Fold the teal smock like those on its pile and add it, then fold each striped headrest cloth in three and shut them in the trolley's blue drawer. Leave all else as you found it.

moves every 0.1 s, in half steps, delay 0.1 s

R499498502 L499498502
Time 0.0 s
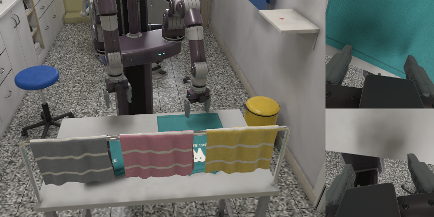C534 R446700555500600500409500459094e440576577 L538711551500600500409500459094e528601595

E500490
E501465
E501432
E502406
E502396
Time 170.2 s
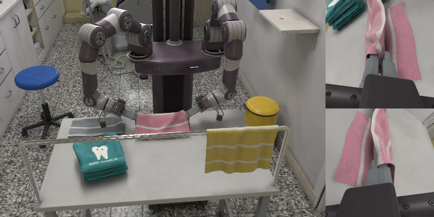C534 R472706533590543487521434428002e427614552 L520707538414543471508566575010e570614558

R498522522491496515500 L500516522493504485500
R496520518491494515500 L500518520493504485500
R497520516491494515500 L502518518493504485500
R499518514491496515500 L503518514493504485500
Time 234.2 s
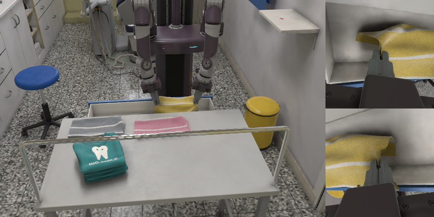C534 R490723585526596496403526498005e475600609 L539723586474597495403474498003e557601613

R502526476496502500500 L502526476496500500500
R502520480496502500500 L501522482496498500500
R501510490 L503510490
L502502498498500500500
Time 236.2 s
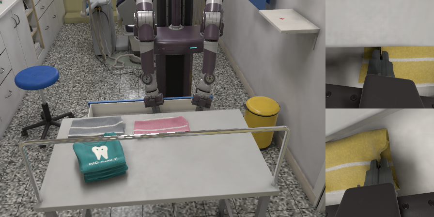C534 R492743581521595476403523507005e477623619 L541742578476591467403477507003e559628627

R500512504498500504500 L500512506498500496500
R500508506 L500510506
R500504504 L502504504498500498500
R500502502500500502500
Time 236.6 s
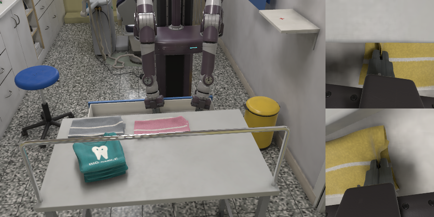C534 R492745582519595475403521506005e478625621 L541744578478591466402479507003e558630628

hold
hold
R490492501500500500516 L512496501498500500518
R480486502500500500527 L520490500498500500529
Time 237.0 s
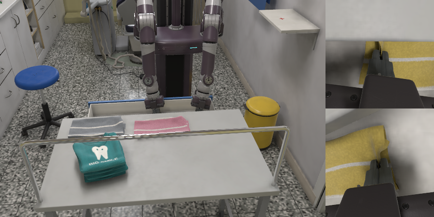C534 R491745581518595475402521506021e478625621 L541744578478591466402479507005e559630629

R480488502 L522490500
R484492503500500500510 L516492499500500500510e509488485
R488496503 L512496501e505490484
R492494501 L508494501e504494496
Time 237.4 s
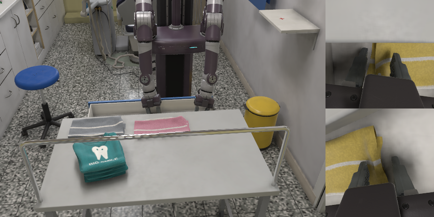C534 R487743582519595475402521506042e475623620 L545743578478591466402479507042e561627627

R496484504 L504484502
R499472508 L502472506
R501466510 L501466508
R501468508 L499468508
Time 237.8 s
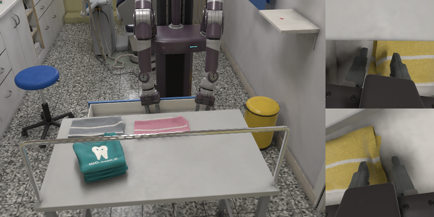C534 R486738583519595475402521506042e475618622 L546737579478591465402479507042e562623629

R500480504 L500480504
R500492502
L500498500
hold
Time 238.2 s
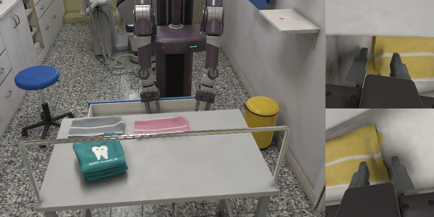C534 R486736583519595475402521506042e475616622 L546736579478591465402479507042e562621629

R500496502e500498498 L500494502
R498480502496500498500 L498478504504498502500
R498460502492498497500 L496462504506496502500
R496448502490498497500 L494450505508496503500
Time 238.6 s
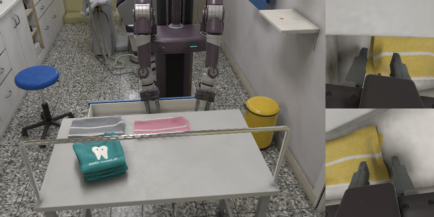C534 R486732583520594472403522505042e474613625 L545731579477592467403478505042e561616628

R492442499490498495500 L490444505508498505500
R491444491496496496500 L486444497506498504500
R490448479502494498500 L483448489506496502503
R485450461504494498500 L480450476506496500500
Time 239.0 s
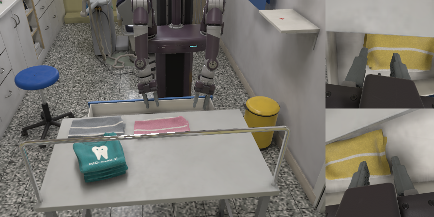C534 R484720581523593470403524502042e472603626 L542720579476592470403475502044e560604624

R482450446506494498500 L477452468506496500500
R483452438506494498500 L473454462
R481458432504494498500 L469460457504498502500
R481468432504494498500 L472470456506496502500
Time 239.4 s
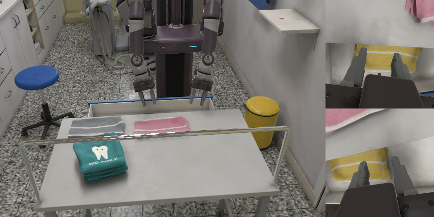C534 R480710568525593474403526498042e468594614 L537710570476593473403475499045e556595617

R483480436504494500500 L474480454
R483490440502496502500 L474488452502498498500
R481496442500498506500e494508455 L476492448500496496500e489506489
R481498442499498508500 L476496444500496494500
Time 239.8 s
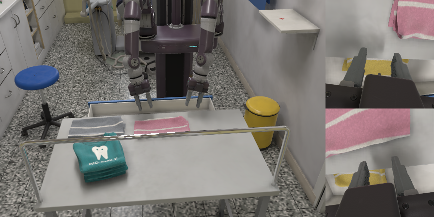C534 R476708554524594478403524496042e466594604 L532708561478595476403476496045e552595611

R481502442499496508500 L477498440500498494500
R481502442499496508500 L479502440501498492500
R480502444499498508500 L481500442501496492500
R482502448499498508500 L480500446501496492500
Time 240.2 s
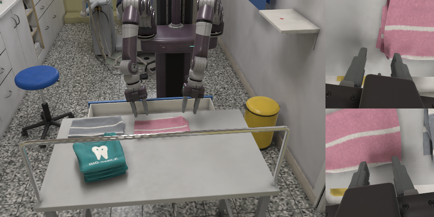C534 R471709541519596480402518493042e465600599 L526709546485596478402483493045e548603607

R484502453501496508500 L484502451500498494500
R487502461499496508500 L487502457500498494500
R490502469499498508500 L491500467498498494500
R495498486 L495498484498498496500
